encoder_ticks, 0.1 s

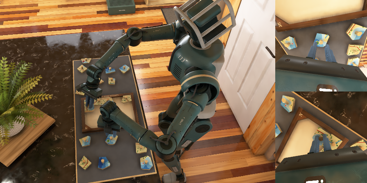R joints 93 -11 -111 43 -71 58 -3, 591 123 72, 20 28 -94, 81 -58 0, 13. L joints 69 58 -68 100 -100 95 -64, 462 305 70, 0 -1 -100, -97 23 0, 27. Torso joints 459. Base. Camera 363 1033 1236, -2 -66 -75, -100 1 2
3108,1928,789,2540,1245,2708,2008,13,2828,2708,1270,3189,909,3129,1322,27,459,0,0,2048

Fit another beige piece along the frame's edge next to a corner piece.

3091,1921,783,2525,1239,2697,2003,0,2828,2708,1270,3190,908,3129,1323,27,459,0,0,2048
